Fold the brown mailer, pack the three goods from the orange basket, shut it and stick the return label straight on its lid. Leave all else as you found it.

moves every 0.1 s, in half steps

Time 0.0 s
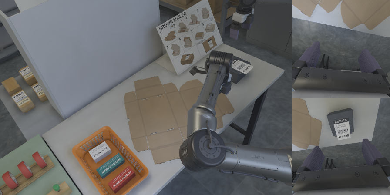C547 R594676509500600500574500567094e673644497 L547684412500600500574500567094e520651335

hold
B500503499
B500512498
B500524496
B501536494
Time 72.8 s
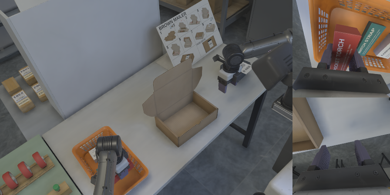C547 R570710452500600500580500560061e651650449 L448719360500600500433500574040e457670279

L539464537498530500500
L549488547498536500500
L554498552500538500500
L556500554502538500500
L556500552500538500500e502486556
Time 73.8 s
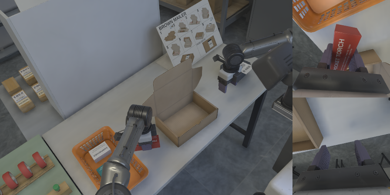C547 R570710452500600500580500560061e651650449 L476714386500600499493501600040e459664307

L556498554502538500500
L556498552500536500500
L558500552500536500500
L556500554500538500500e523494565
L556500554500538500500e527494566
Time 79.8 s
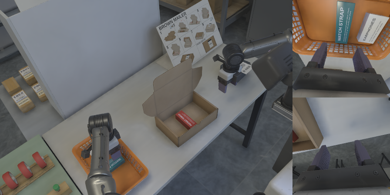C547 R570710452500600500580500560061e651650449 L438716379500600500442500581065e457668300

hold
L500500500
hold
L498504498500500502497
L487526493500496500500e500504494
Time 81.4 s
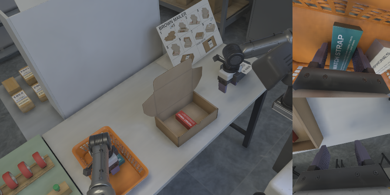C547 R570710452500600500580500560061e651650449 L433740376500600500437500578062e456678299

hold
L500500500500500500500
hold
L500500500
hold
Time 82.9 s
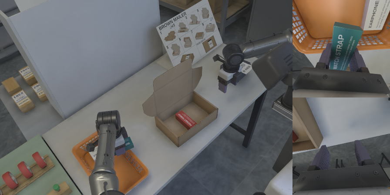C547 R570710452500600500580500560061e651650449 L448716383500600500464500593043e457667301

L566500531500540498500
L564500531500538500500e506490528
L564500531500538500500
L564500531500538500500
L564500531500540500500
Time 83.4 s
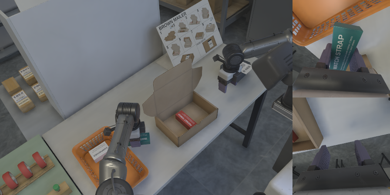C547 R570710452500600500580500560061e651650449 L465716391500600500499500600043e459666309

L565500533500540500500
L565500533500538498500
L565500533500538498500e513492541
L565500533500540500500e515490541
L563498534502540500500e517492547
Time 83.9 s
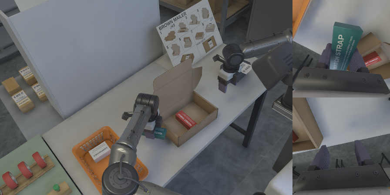C547 R570710452500600500580500560061e651650449 L482716400500600500535500594043e462665320

L561500536500538500500
L559500540500538500500
L557500544500538500500
L555500544500538498500
L555500546500540500500
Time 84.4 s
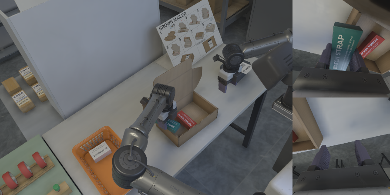C547 R570710452500600500580500560061e651650449 L498716411500600499566500575043e468665334

L555500546502540500500
L551500544502536500500e532498550
L532498528500522500500
L511498509500508500500
hold
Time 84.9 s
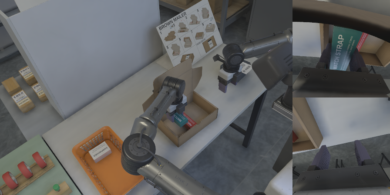C547 R570710452500600500580500560061e651650449 L507716419500600500580500560043e474665344

hold
hold
hold
L500530502
L500560500
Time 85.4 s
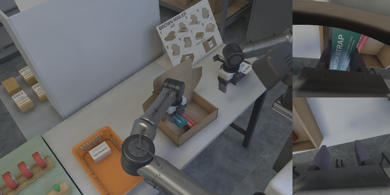C547 R570710452500600500580500560061e651650449 L506720419500600500580500560043e473666344

L500574498
L500572500
L500568500
L500562500e500524506
L500546500e500518504
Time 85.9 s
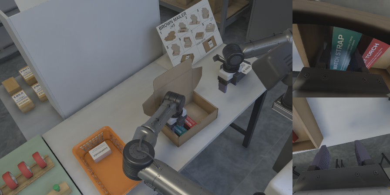C547 R570710452500600500580500560061e651650449 L506738419500600500580500560043e473676346

L500528500500500500510e500512502
L500514500500500500509
hold
hold
L500490500
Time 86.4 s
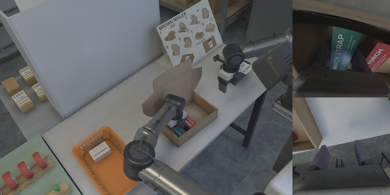C547 R570710452500600500580500560061e651650449 L507740418500600500580500560052e473678346

L498454500
L498412500
L494392496
L487400491500498500525e499446482
L474432478500484500500
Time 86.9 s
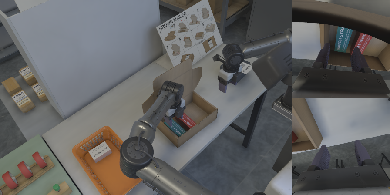C547 R570710452500600500580500560061e651650449 L505718417500600501579500561052e472667343

L462468467498470500500
L451492457498462500500
L445500454500462500500
L441502454500462500500
L439502458500462500500e476496446
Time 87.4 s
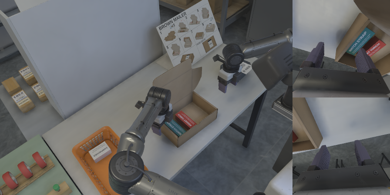C547 R570710452500600500580500560061e651650449 L491716406500600500554500584077e465665330

L437502464500462500500
L436500470500462500500
L434500477500462500500
L431500483500462500500
L427500489500462500500
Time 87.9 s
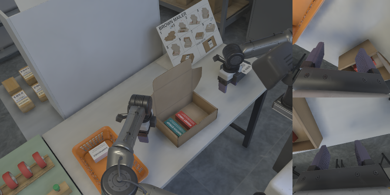C547 R570710452500600500580500560061e651650449 L473716399500600500521500598077e461666319

L425500493498462500500
L425500495500462500500e497500492
L425500495500460500500e500496494
L425500495500462502500
L426500497500462502500
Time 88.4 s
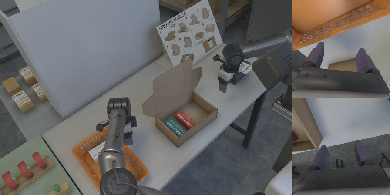C547 R570710452500600500580500560061e651650449 L453716398500600500486500599077e460667317

L424502497500462500500
L426500497500462500500
L425500495500462502500
L425500495500462502500
L426500497500462500500
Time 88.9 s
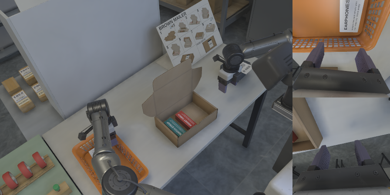C547 R570710452500600500580500560061e651650449 L433716397500600500452500588077e461669320

L430500499500464500500
L456500499500478502500
L486500499500492502500
L500500500
hold
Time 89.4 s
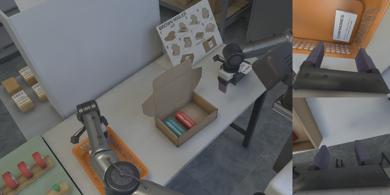C547 R570710452500600500580500560061e651650449 L425716397500600500441500580077e462671324

L496506498500500500497
L481532487500502500500e496510496
L468560476e493522490
L472578478
L485582487
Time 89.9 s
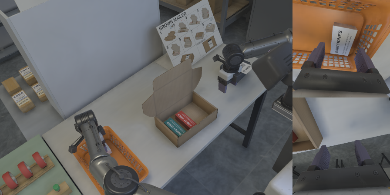C547 R570710452500600500580500560061e651650449 L420729393500600500441500581074e461675323

L494568496
L498552500
L500528502
L500510500
hold
L500500500500500500467
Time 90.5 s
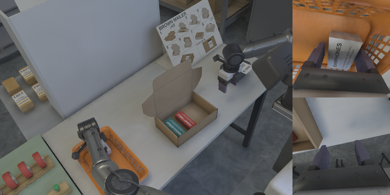C547 R570710452500600500580500560061e651650449 L419739393500600500441500581074e460681323

hold
hold
hold
hold
hold
hold
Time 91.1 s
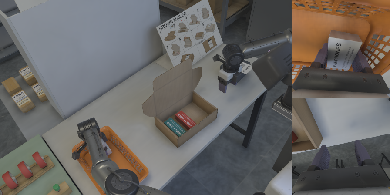C547 R570710452500600500580500560061e651650449 L420739393500600500441500581055e460681323

hold
L500492500
L500454500
L500414502
L506394502e504444498
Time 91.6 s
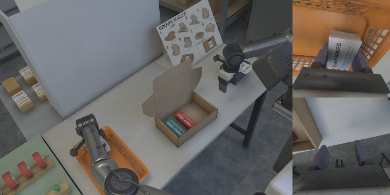C547 R570710452500600500580500560061e651650449 L420730393500600500441500581055e461677322

L520400501500504500500
L550432502500516500500
L578468502498530500500
L598490501498538500500
L606496502500538498500e494488470
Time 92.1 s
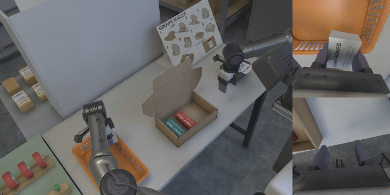C547 R570710452500600500580500560061e651650449 L435714393499600500457500590055e460668316

L609500504500538498500e498484478
L609500506500540498500
L609502508500540498500
L607500514500538498500
L604500525500538498500
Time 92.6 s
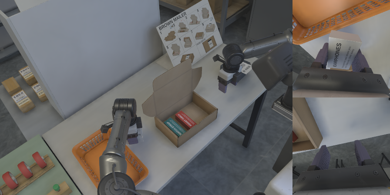C547 R570710452500600500580500560061e651650449 L463714395499600500491500600055e460665314

L601500535500538498500e515488545
L599500545500540498500
L596500551500540500500
L594502555500538500500
L594500557500538500500
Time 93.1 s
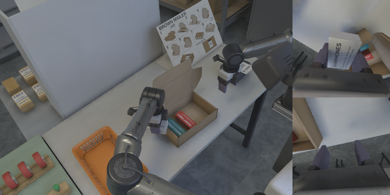C547 R570710452500600500580500560061e651650449 L489714407500600500527501596055e466664329

L592500556500538500500e539496573
L592500556502538500500e543496573
L592500558502538500500e549496575
L594500555500538498500e553500574
L594500555500538498500e557504572
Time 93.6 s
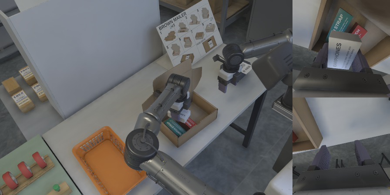C547 R570710452500600500580500560061e651650449 L514714422500600500559500581055e478663349

L592500556500538500500e561506568
L592500556500538500500e569506569
L586500552502534500500
L554498532502522500500
L519498511
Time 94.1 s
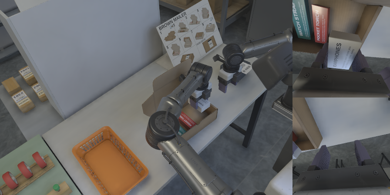C547 R570710452500600500580500560061e651650449 L535714435500600500580500560055e494665365

L498500500
hold
L500504500
L502528500
L500556500
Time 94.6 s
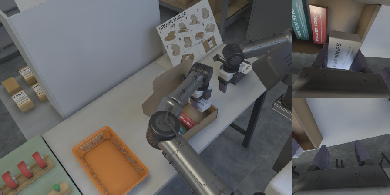C547 R570710452500600500580500560061e651650449 L536717435500600500580500559055e494666365

L498572500
L498572500e498534506
L500568500
L502562500
L500546500
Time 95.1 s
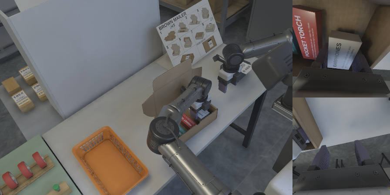C547 R570710452500600500580500560061e651650449 L536735435500600500580500559055e493676367

L500528500500500500510
L498512500
L500504500
hold
hold
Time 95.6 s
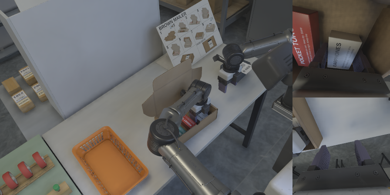C547 R570710452500600500580500560061e651650449 L536739435500600500580500559065e493678367

hold
L500492500
L500456500
L498418500e499452492
L492398497e497442488
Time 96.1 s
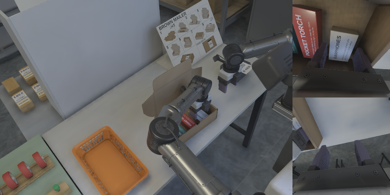C547 R570710452500600500580500560061e651650449 L536730435500600500580500559065e493673366

R498498500502498502500 L483402489500502500505e488446479
R488494503507492510500 L458428471500504498500e465460460
R476490506511484517500 L434456453502508494510
R470488506516478521500 L418474444502510494500
R470488506516476521500 L414480442502512494514
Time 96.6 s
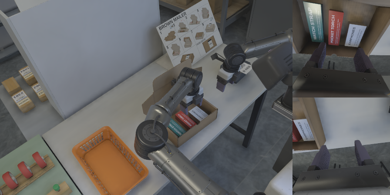C547 R567708453491599505575503567061e652651449 L525713428503600501583497556070e482665354

R472486508516478521500 L416484442502512494500
R472486508516478523500 L418486442502510494505e442500420
R472488506516478523500 L418484442502510494500e450498421
R470488506516478521500 L416484440502510494505e454502419
R470486506516478521500 L416484442502510494500e460506423
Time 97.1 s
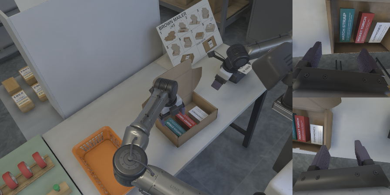C547 R559705455468593517556505582061e655652449 L501709411509600503588491546089e467665333

R470484506516478521500 L416482444502510496505
R472486506516478521500 L412482450504510496500
R472486506516478523500 L407484463504512494500
R472484506514478523500 L403484483503518490500
R474486506514480521500 L404482505505524488500
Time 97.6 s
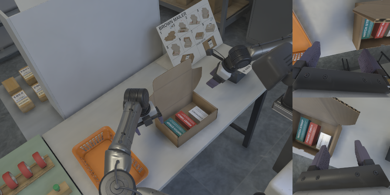C547 R551701456446582520538502593061e657656450 L476704400516599505592484535094e460669317

R484490505509486513500 L403482521505526486500e505504520
R494496502 L410484528505524488500
L445490520504514494500
L482498507502504498500
hold
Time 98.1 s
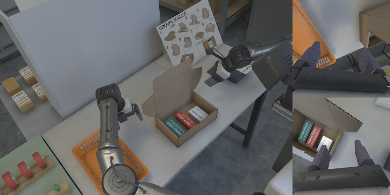C547 R549699457440578520532500595061e658657451 L459701404526597505595474519094e461670322

hold
L500500502
hold
R489504513e488494501 L491498521
R470512534 L475496550
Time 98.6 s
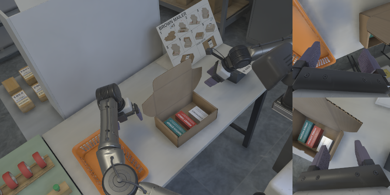C547 R548700458440578520532500595061e657657451 L458701405525597505595474519094e462669324

R457514547 L475496568
R455512543 L491498565
R469506514 L515500535
R488504479 L534502500
R505502460500500502460 L540502477
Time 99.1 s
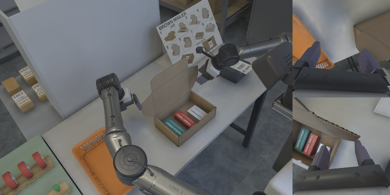C547 R540702465440578520532500595061e649658452 L458700417526597505595474519094e468669336

R511502455502500504460e514488495 L540502473
R511500461502502506460 L540502475
R510500467502506506460 L543502481e488494471
R508504471503512508460 L541504483
R502506476503518510461 L539506487
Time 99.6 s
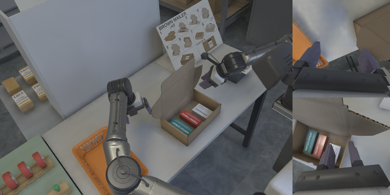C547 R542703454437574524536500593030e651657451 L469701410525597505595474519094e464669327

R501508480505524510500 L539506491
R499508484507528510500 L540504495
R499508486507532510500 L536506495
R501510488507534512500 L530508496
R501510488509534511500e466504502 L522508496
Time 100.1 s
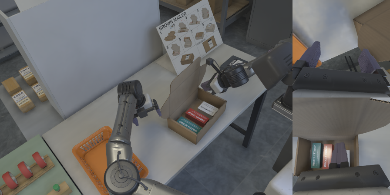C547 R542705449440566544559500581000e647658452 L479702409525597505595474519094e463670325

R499508488509532511500e460500501 L518508497
R495506488507532508500e452498499 L516506499
R491504491502534504500e444496496 L512504503
R495506490508526505500e450500496 L512506499
R503516488519514515500e470514502 L517514489
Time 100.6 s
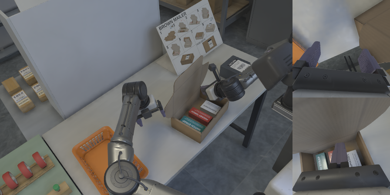C547 R541707447451559564580500561000e634658452 L483703408525597505595474519094e463670325

R511526485527504520500 L519524481
R515530483530500522500 L521530478
R511528485530498522500 L517530481
R509530489530500522500e474542506 L515530481
R506522494523500518500e478530504 L509522487
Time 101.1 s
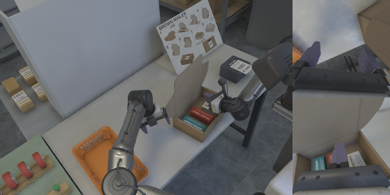C547 R544714443443530577580500559000e629668454 L487711403525597505595474519094e460673321

R502512496513500509500 L504510494
L502502498
hold
hold
hold
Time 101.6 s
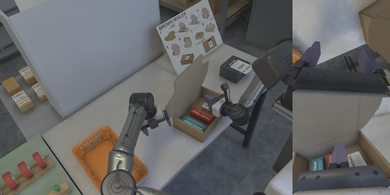C547 R544715442442523578580500559000e627670454 L488712402525597505595474519094e460674320

R520464499498494496540 L478476506500488500500
R538432501495486492540e582444496 L459452511500474500500e502472496
R543424517493478484540 L455442515500468500500
R534440534488474479540 L463452517500470500500
R527460540488470479540 L487470521500480500500
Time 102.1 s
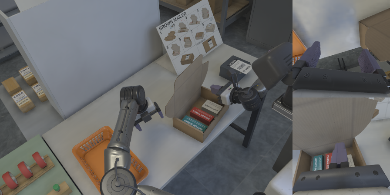C547 R552702446435533568571496570000e648658452 L479702405524597510589474538094e461669320

R521478541488468479540 L512488525
R519494545488468479540e583482478 L515498519
R520498549486468479540e569482477
R520500549486468479540e555490480
R517500547488468479540e541498487
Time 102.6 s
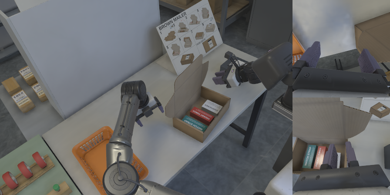C547 R557699458427553543547493588028e669654447 L481700409523597511587474541094e462668323

R517502547488470479534e528502492
R520500549488470479500e518508497
R515502547488470479500e504522506
R505504546489470481500e489526513
R473514550489472483500
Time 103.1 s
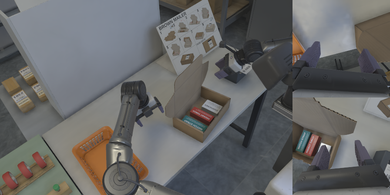C547 R561700471431570517520497598062e673658447 L481700409523597511587474541094e462668323

R442520554491476485500
R440516526495484490500
R457506491
R482502479
hold
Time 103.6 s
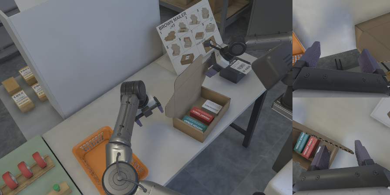C547 R550702475435575505508500600062e658660451 L481700408523597511587474541094e462668323

hold
hold
hold
hold
R500500494 L510502499
